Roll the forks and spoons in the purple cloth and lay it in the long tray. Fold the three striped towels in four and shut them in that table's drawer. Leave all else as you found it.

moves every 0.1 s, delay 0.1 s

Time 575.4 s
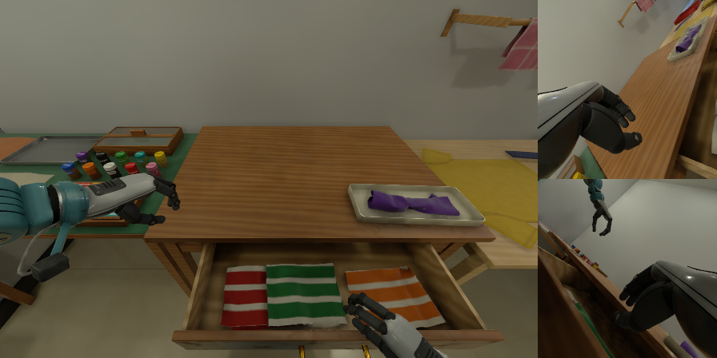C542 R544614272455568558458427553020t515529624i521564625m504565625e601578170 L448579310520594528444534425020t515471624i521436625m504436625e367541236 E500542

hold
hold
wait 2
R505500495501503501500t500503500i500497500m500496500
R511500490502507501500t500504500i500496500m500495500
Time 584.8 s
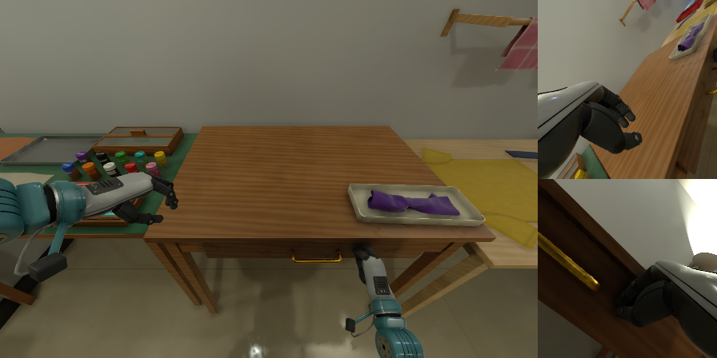C542 R568639319501550587501413550000t514538624i521547624m504547624e574611200 L448579310520594528444534424020t515471624i521436625m504436625e366541235 E500542

R500502490t500478503i503529506m499525506 Lt500512500i500488500m500488500
R500500485t499456501i502550502m500543504 Lt500516500i500484500m500485500
R500498483t501456499i501550498m500549499 L499500499t500518500i500483500m500483500
R501497485t501470496i499541494m501539495 Lt500518500i500483500m500482500
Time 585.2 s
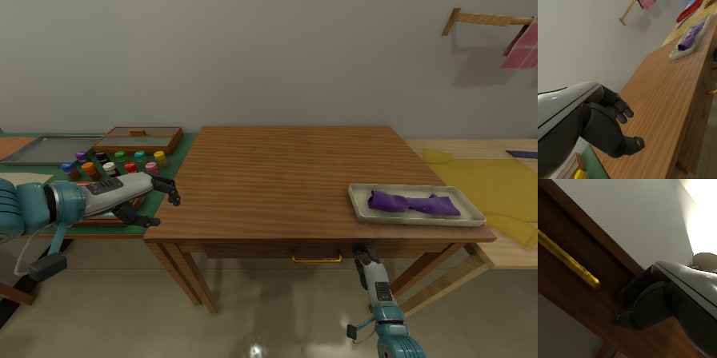C542 R568640315501550586501414550036t513518627i523567629m504570629e575609196 L448579310520594528444534424042t515481624i521424625m504425625e366541235 E500542

R501498487t501485497i498530491m501527494 Lt501518500i500484500m500482500
R501498486t501494498i498513495m501521494 L500501500t501518500i500483500m500482500
R501497485i499503498m500515495 Lt500514499i500487499m500486500
R501497485m500509497 Li500493499
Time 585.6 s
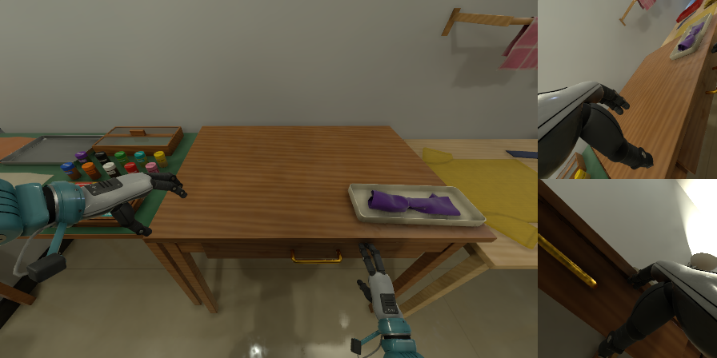C542 R568639309501550586501414550096t514487623i522608623m505610624e575607190 L447579310520594528444534424088t515505625i521402626m504402626e366541234 E500542

R501499485i500499500m499496502 Li500498499
R501498486m499490504
R501498487t500501501m500490504
R502497487499500500500m500494502
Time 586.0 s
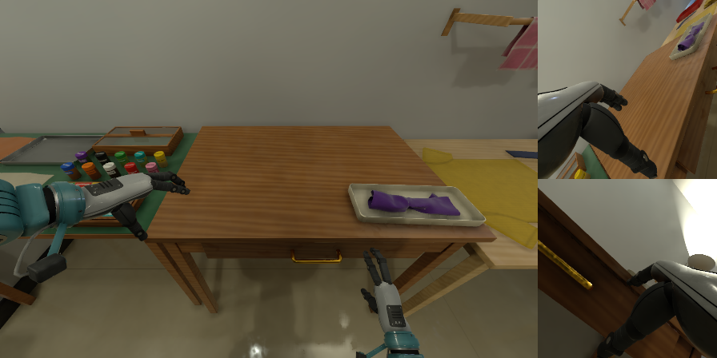C542 R569638302501550587501413550096t515486622i521602625m504612623e576604185 L447579310520594528444534424096t515512623i521395624m504394626e366541234 E500542

R503496488498500500500i500504499
R504495488498500500500
R505493489498500500500
R506491489
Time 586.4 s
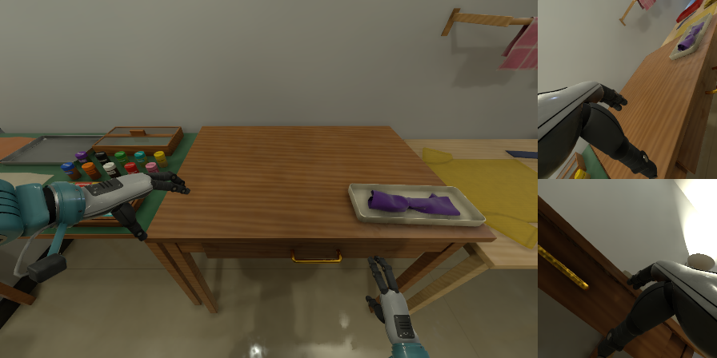C542 R570637297501552585501415552096t515487623i521605625m504607625e577601180 L447579310520594528444534424096t515512623i521394624m504394626e366541234 E500542

R506491489498500500500
R507489490498500500500
R508488491
R508488491499500500500
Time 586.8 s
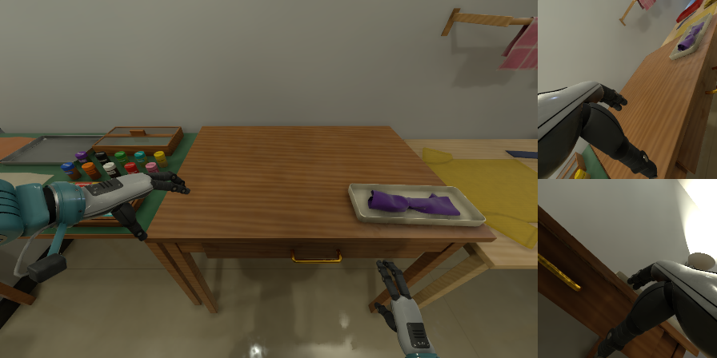C542 R573633293501554584501416554096t515487623i521606624m504606625e578596175 L447579310520594528444534424096t515512623i521394624m504394626e366541234 E500542

R508487491498500500500
R508486491498500500500
R508487492498500500500
R505492495
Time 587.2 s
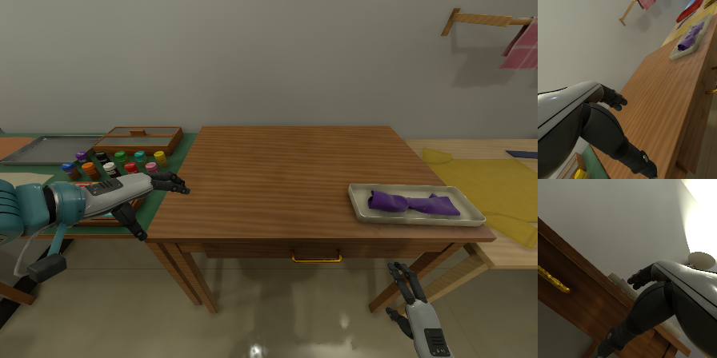C542 R576627289501557582501418557096t515488623i521606624m504606625e580591170 L447579310520594528444534424096t515512623i521394624m504394626e366541234 E500542

hold
hold
hold
hold
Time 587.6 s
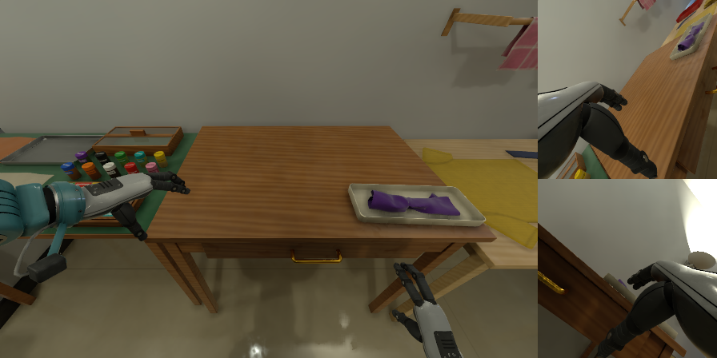C542 R577625287501558582501418558096t515488623i521606624m504606625e581589169 L447579310520594528444534424096t515512623i521394624m504394626e366541234 E500542

hold
hold
hold
hold
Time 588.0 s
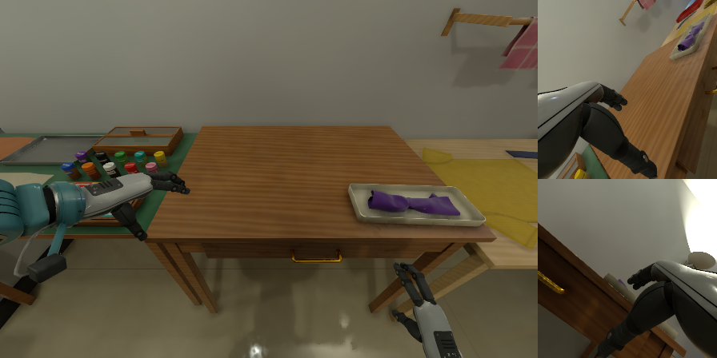C542 R577625287501557582501418557096t515488623i521606624m504606625e581590169 L447579310520594528444534424096t515512623i521394624m504394626e366541234 E500542

hold
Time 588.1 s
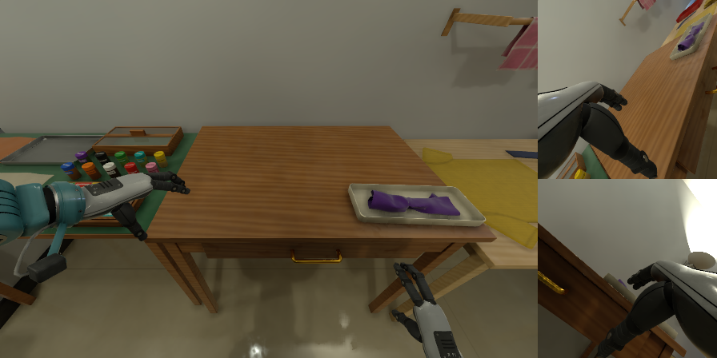C542 R577625287501557582501418557096t515488623i521606624m504606625e581590169 L447579310520594528444534424096t515512623i521394624m504394626e366541234 E500542

hold
hold
hold
hold
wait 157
done
